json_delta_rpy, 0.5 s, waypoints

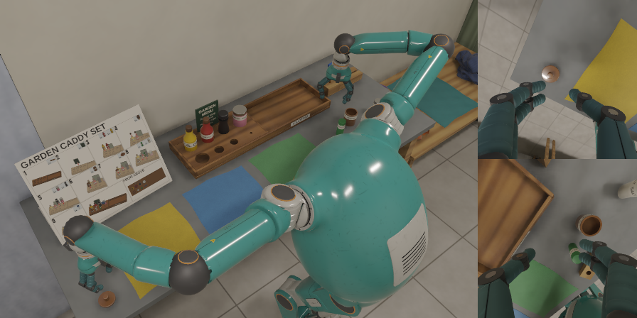R 350 -391 959, 0 0 -100, -84 -55 0, 68, tips 0 -43 145, 12 42 146, -12 41 147. L 342 649 939, 1 -1 -100, 32 -95 1, 36, tips 0 27 146, 12 -26 146, -12 -26 146. Base. Camera -344 790 2074, 48 -47 -74, -70 -71 0

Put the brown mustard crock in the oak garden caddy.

{"right": {"position": {"x": -54.6, "y": -61.1, "z": -30.9}, "rotation": {"roll": 0.0, "pitch": 0.2, "yaw": 4.4}, "thumb": {"thumb_x": 0.0, "thumb_y": -0.2, "thumb_z": 0.0}, "index": {"index_x": 0.0, "index_y": 0.4, "index_z": 0.0}, "middle": {"middle_x": 0.0, "middle_y": 0.6, "middle_z": -0.1}}, "left": {"position": {"x": 1.0, "y": 12.6, "z": -28.9}, "rotation": {"roll": 0.3, "pitch": 0.1, "yaw": 1.8}, "grip": 0.29, "thumb": {"thumb_x": 0.0, "thumb_y": 0.2, "thumb_z": -0.2}, "index": {"index_x": 0.0, "index_y": -0.4, "index_z": 0.0}, "middle": {"middle_x": 0.0, "middle_y": -0.4, "middle_z": 0.0}}, "base": {"forward": 0.0, "left": 0.2, "turn_left": 0.0}}
